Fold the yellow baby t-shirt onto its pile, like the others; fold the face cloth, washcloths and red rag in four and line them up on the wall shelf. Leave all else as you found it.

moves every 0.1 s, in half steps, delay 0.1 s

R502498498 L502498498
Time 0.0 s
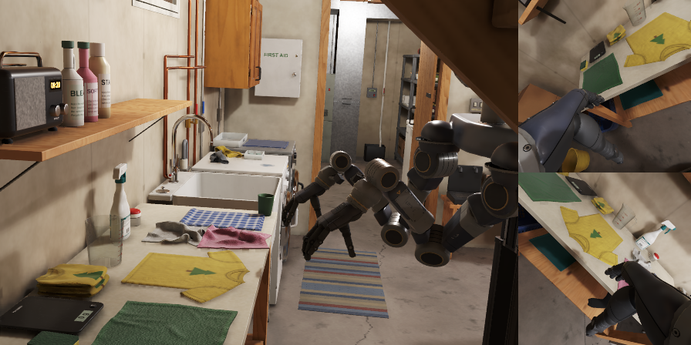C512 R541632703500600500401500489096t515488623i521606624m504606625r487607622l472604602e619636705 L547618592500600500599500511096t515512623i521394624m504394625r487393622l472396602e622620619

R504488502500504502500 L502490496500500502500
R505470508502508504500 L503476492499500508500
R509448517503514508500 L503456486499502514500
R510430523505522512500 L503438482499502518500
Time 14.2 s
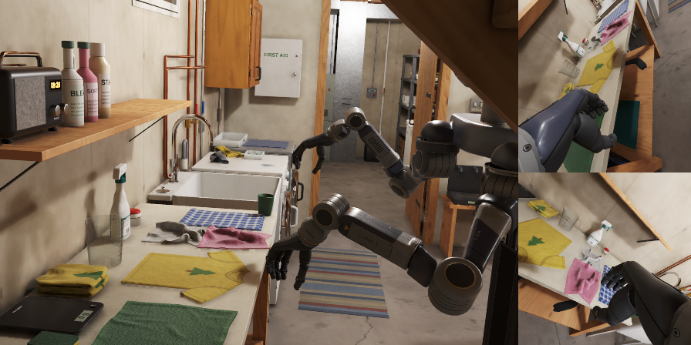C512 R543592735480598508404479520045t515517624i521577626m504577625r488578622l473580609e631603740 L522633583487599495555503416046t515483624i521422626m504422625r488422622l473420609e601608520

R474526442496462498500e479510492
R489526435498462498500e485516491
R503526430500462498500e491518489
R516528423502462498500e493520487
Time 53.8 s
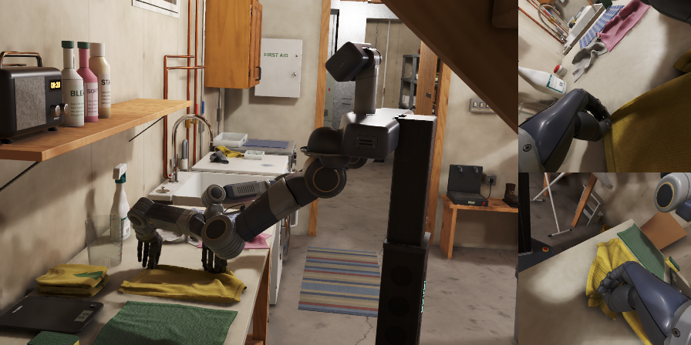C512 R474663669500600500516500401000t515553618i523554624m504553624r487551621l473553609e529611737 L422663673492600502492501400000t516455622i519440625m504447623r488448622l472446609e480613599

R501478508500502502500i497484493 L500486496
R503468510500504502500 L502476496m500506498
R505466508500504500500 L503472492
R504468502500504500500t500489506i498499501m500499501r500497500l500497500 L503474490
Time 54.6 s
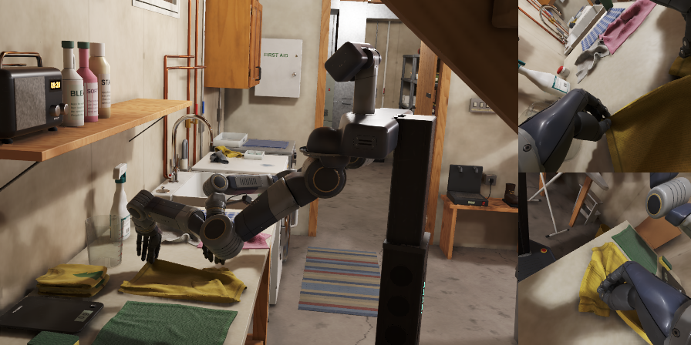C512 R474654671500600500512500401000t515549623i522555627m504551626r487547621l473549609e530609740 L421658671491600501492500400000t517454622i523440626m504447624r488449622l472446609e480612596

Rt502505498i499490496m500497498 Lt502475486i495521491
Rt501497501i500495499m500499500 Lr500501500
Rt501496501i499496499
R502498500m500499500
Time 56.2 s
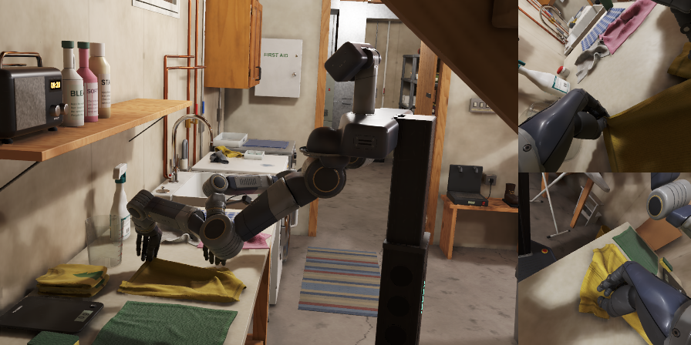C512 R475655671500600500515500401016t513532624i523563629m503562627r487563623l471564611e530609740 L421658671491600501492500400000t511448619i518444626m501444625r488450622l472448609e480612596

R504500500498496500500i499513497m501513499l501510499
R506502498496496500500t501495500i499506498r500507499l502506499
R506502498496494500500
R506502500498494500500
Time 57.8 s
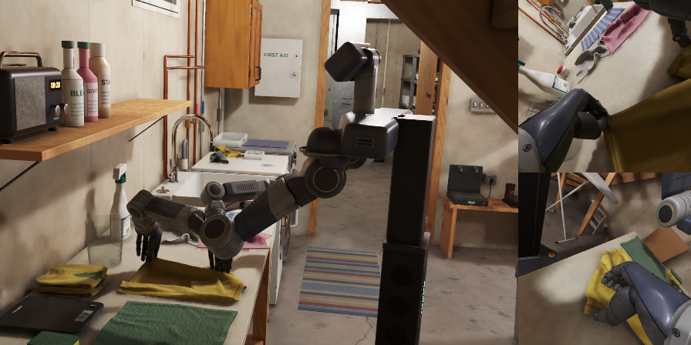C512 R477660670502600495527494404050t515514624i521579626m504579626r487580621l473582609e530611737 L421658671491600501492500400000t511448619i519444626m501444625r488450622l472448609e480612596

hold
hold
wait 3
R502498498
hold
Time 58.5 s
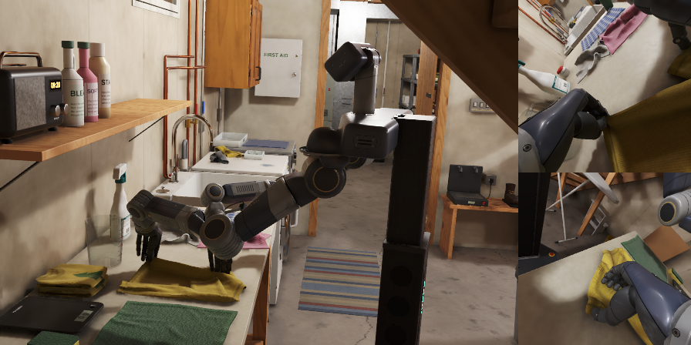C512 R477661670502600495527494404050t515514624i521579626m504579626r487580621l473582609e530612737 L421658671491600501492500400000t511448619i519444626m501444625r488450622l472448609e480612596

hold
hold
R504502500
R504504498
R502504498
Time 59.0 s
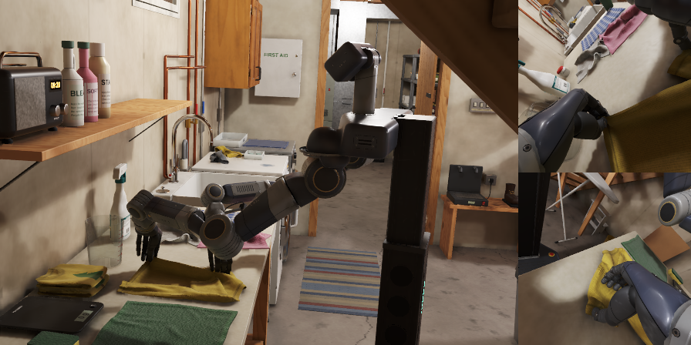C512 R477662670502600495527494404050t515514624i521579626m504579626r487580621l473582609e530612737 L421658671491600501492500400000t511448619i519444626m501444625r488450622l472448609e480612596

R502506500
R502506500
R502506500
hold
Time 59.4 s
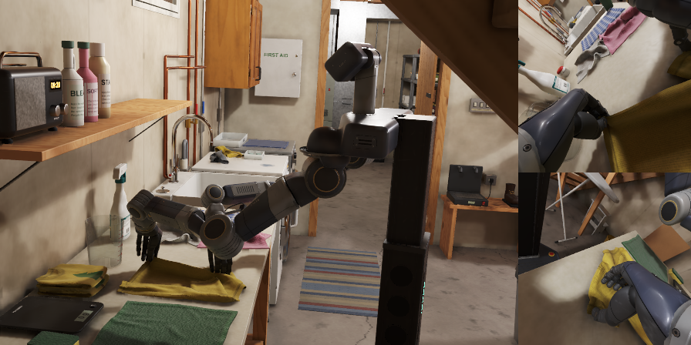C512 R477662670502600495527495404050t515514624i521579626m504579626r487580621l473582609e531612737 L421657671491600501492500400000t511448619i519444626m501444625r488450622l472448609e480612596

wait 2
Rt499500500
hold
R504504500
Rt500503500i500497499m500499499r500493500l500493500
Rt500507500i500495499m500498499
Rt501512499i500493499m500497499
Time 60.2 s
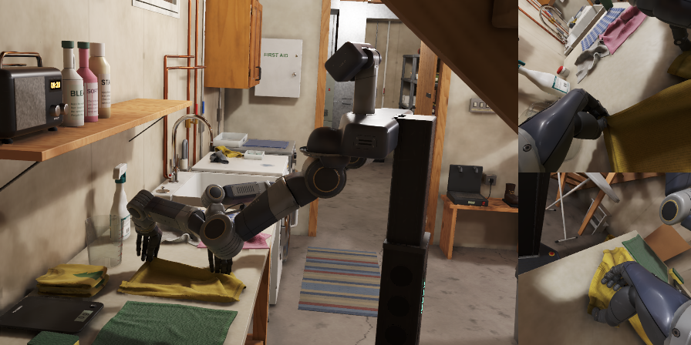C512 R477662670502600495527495404048t515514624i521577625m504578625r487576622l473578609e531612737 L421658671491600501492500400000t511448619i519444626m501444625r488450622l472448609e480612597

Rm500497500
Rt501513498i500494499m500495500r500497500l500498500
R502504500t500507499r500496500l500496500
R502504500t500502500i500497500m500496500r500495500l500495500
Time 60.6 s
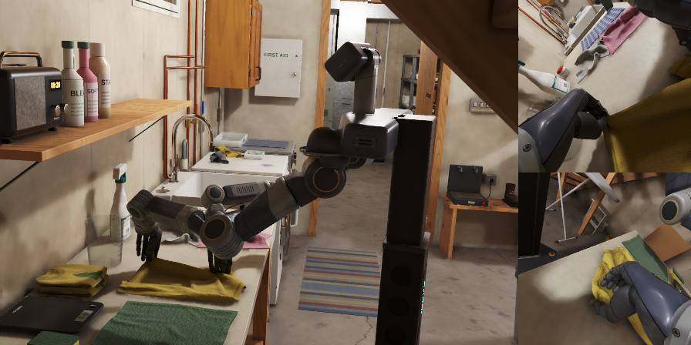C512 R477663670502600495527495404029t516527623i521570624m504574625r487572621l473574609e531612737 L421658671491600501492500400000t511448619i519444626m501444625r488450622l472448609e480612596

R504504498t499498501r500496500l500496500
R504504498t499496501i500500501r500497500l500497500
Rm500499500r500497500l500497500
Rr500499500l500499500
R502506500t500495501i500502500m500501500r500503500l500503500
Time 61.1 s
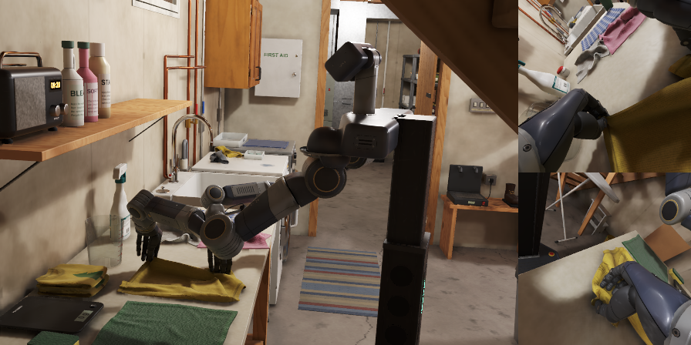C512 R477663670502600495527495404027t516528623i521569625m504571625r487566621l473568609e531613736 L421658671491600501492500400000t511448619i519444626m501444625r488450622l472448609e480612596

Rt499493501i500504500m500503500r500507500l500507500
Rt499492501i500505500r500508500l500508500
R502506502t499491502m500502501
Rt499490502
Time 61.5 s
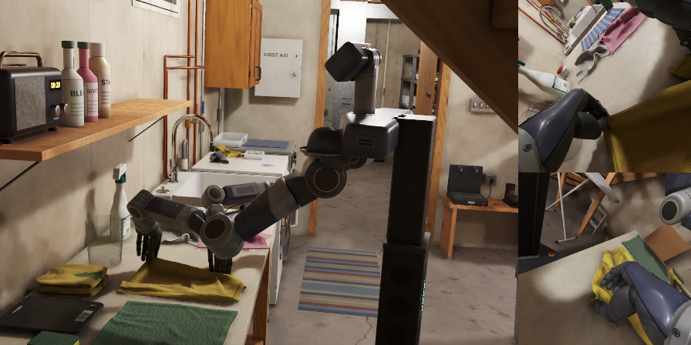C512 R477663670502600495527494404032t516526623i521573625m504573625r487573622l472575609e531613736 L421658671491600501492500400000t511448619i519444626m501444625r488450622l472448609e480612596

Rt500498501i500499500r500495500l500495500
Rt500503500i500496500m500499500
Rt501509498i500493499m500497499
R502506502500500500500t501515496i500491498m500495498r500498500l500498500
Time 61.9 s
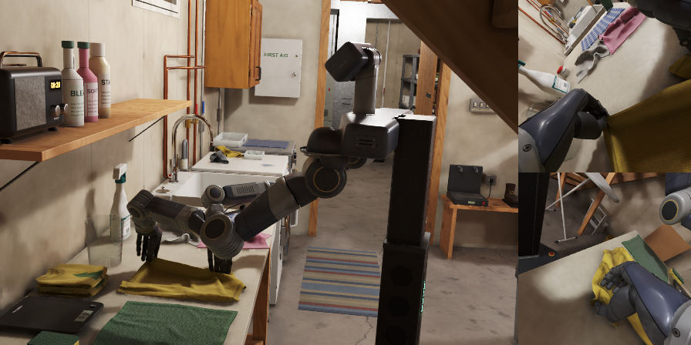C512 R477663670502600495527495404031t516526623i521571625m504573626r487570622l472572609e531612736 L421658671491600501492500400000t511448619i519444626m501444625r488450622l472448609e480612597

R504504500t502520494i500489497m500493498r500498500l500498500
Rt501514496i500492498r500498500l500498500
R504502500t500505499i500496500r500497500l500497500
R502502500t499497502i500500501r500496500l500496500
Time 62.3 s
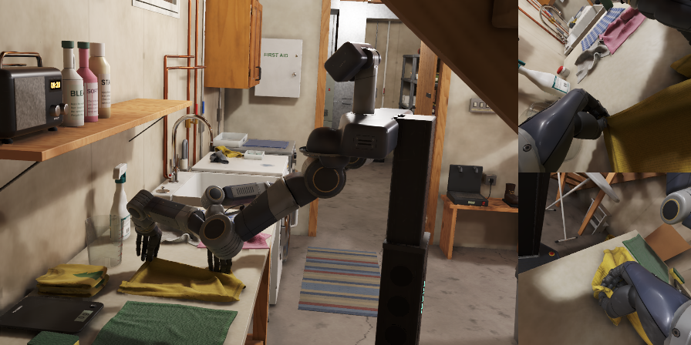C512 R477663670502600495527495404004t517544619i521561623m504567623r487567621l472569609e531613736 L421658671491600501492500400000t511448619i519444626m501444625r488450622l472448609e480612596

R502504500t499494503i500501501m500499501r500496500l500496500
Rt499493503i500502501r500497500l500497500
R502506500t499493503i500503501m500500501r500498500l500498500
Rt499493503r500498500l500498500
R502506502t499493502i500503501r500499500l500499500
R502506502t499490502i500504501m500501501r500502500l500502500
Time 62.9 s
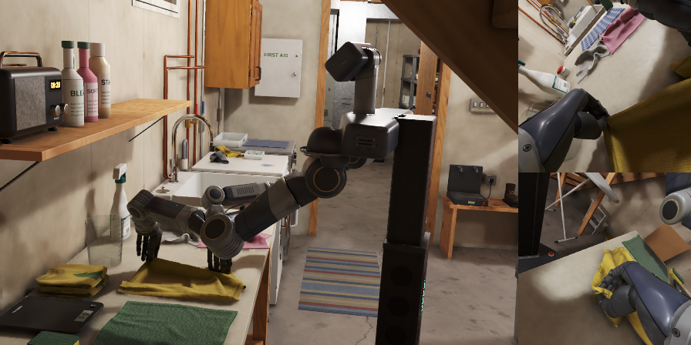C512 R477663670502600494527494404009t516540621i521562624m504565624r487562622l472564609e531613736 L421658671491600501492500400000t511448619i519444626m501444625r488450622l472448609e480612596

Rt499488503i500503501m500499501r500504500l500504500
R502504502t499487504i500503502
Rt499492503i500503501m500502501r500498500l500498500
Rt500502500i500498500m500499500r500496500l501496500
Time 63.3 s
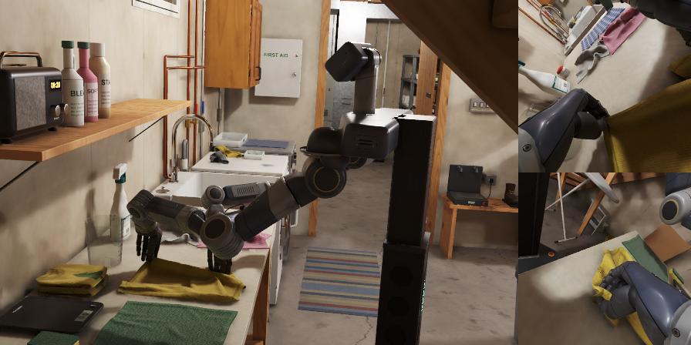C512 R477663670502600495527494404015t515535623i521565625m504565625r487565622l472567609e531613736 L421658671491600501492500400000t511448619i519444626m501444625r488450622l472448609e480612597

Rt501511497i500493498m500497499r500496500
R502506502t501512497i500492498m500496499l500498500
Rt501514495i500491497m500495498r500499500
Rm500496499r500498500l500498500
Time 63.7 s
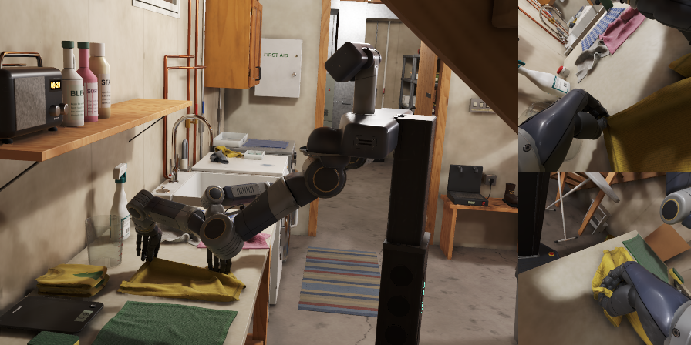C512 R477663670502600495527494404003t516544621i521560624m504563624r487561622l472563610e531613736 L421658671491600501492500400000t511448619i519444626m501444625r488450622l472448609e480612597

Rt502517492i499489496m500494498l500498500
Rt503520489i499487495m500493498r500498500
R504504500t503521489i499486495l500499500
R502506500t503521489i500485495m501494498r500499500l500499500
Rt503522489m501494498r500499500l500498500
Ri500484495m501493498r500498500
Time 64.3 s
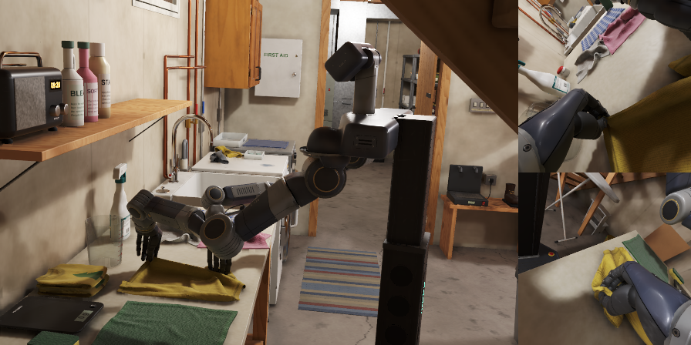C512 R477663670502600494527494404000t516545621i521560624m504559624r487558622l472561609e531613736 L421657671491600501492500400000t511448619i519444626m501444625r488450622l472448609e480612596

Ri499484494m500493498
R504506500t503523488i498483494r500498500l500498500
Rm500492497
hold
R502506502t503524487i500482493r500499500
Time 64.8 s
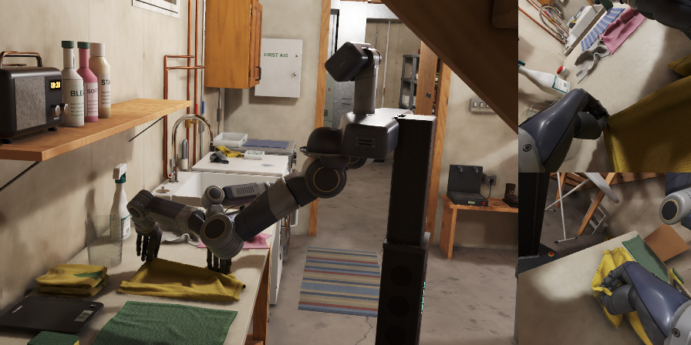C512 R477663670502600494527494404000t516545621i520560625m504559624r487556622l472558610e531613736 L421658671491600501492500400000t511448619i519444626m501444625r488450622l472448609e480612596

hold
R502506500m500492497l500499500
Rr500499500
hold
Rt503525487
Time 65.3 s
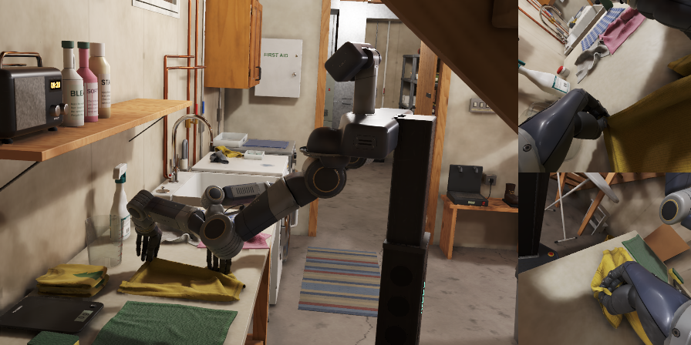C512 R477663670502600494527494404000t516545621i521559625m504558624r487555622l472557610e531613736 L421658671491600501492500400000t511448619i519444626m501444625r488450622l472448609e480612596

hold
R504502502
R504494504
R503484508502502500500i499481493l501499500 L502496498
R503470510502504502500m501491496r500499500 L504494498
R503464508502506502500 L504492498
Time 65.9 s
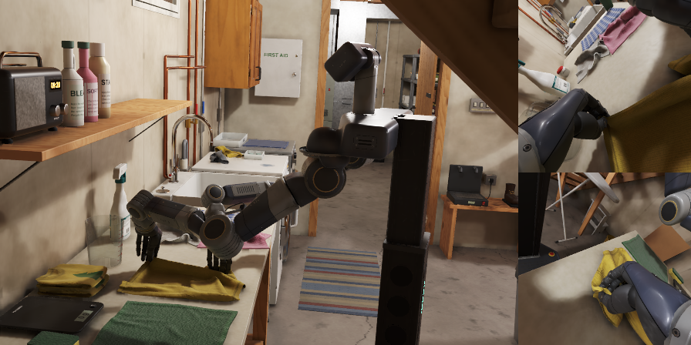C512 R477662670502600495527495404000t516546621i521560625m504558624r487554622l472556609e531613737 L421658671491600501492500400000t511448619i519444626m501444625r488450622l472448609e480612596

R502462502502506500500t503525486i497481492 L502490494502500500500
R500464494502508500500 L501488490506500500500
R499466484504510500500 L501486486508500499500
R500468480506512500500i500480492 L501484486508500499500
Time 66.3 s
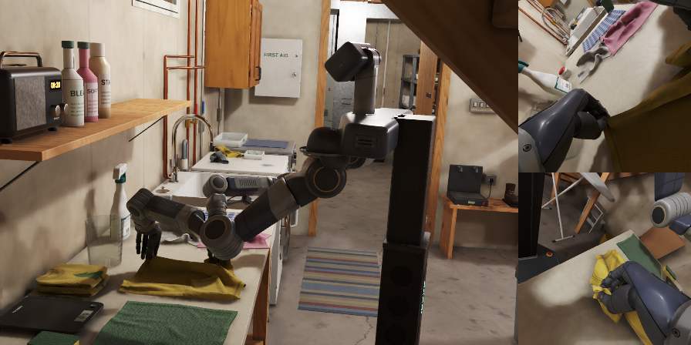C512 R477654671501600496521496402000t516546622i520560625m504557624r487554622l473555609e531611739 L421656670491600503492502400000t511448619i519444626m501444625r488450622l472448609e480612595

R500468478506512500500e486480501 L501484486510500501500
R500472474506510502500 L501486482510500501500
R499480468508508503500 L502490480510502499500
R499486464508508501500 L500492478510502499500
